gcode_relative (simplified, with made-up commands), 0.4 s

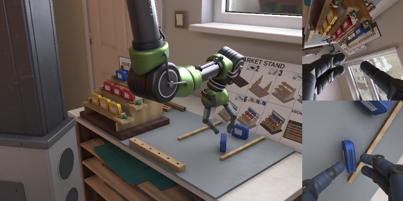R 423 -418 947, 0 -26 -97, 0 -97 26, 26, tips 0 -22 146, 12 21 147, -12 21 147. L 628 304 1174, 11 -92 -38, 91 -6 41, 25, tips 0 22 146, 12 -20 147, -12 -20 147. Base. Camera -649 -429 1419, 92 22 -33, 23 -97 -3

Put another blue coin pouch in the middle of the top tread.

T1 G91 G1 X-0.4 Y-3.8 Z-28.8 A-0.1 B0.6 C-0.1 S26.1
T2 G91 G1 X0.0 Y0.0 Z0.0 A0.0 B0.0 C0.0 S24.7
